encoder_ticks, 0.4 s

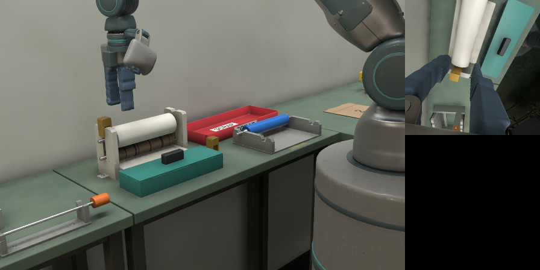R joints -21 37 84 0 58 -68, 608 226 182, 0 0 -100, -100 0 0, 45. Torso joints 255. Base. Camera -365 861 454, 71 -64 -30, -68 -73 -3
1804,2471,3009,2046,2711,1271,45,255,0,0,2048

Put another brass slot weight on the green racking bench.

1770,2534,2940,2050,2712,1301,45,255,0,0,2048
